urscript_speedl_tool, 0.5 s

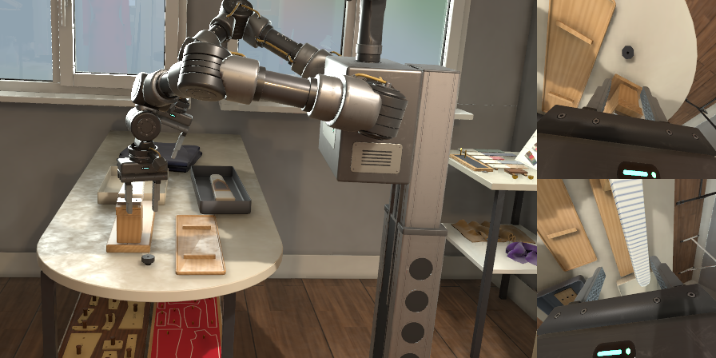R -290 395 1773, -34 94 -6, -93 -34 -12, 79. L -281 478 1480, -1 100 4, -91 1 -42, 52. Base. Camera 614, 1 25 97, 100 -6 0

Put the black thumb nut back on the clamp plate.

speedl(in_tool([0.000, 0.000, 0.000, 0.00, 0.00, 0.00]), a=5) # right
rq_move(72) # right
speedl(in_tool([0.051, -0.004, 0.140, -0.03, 0.07, -0.42]), a=5) # left
rq_move(135) # left
set_base([0.000, 0.000, 0.000])
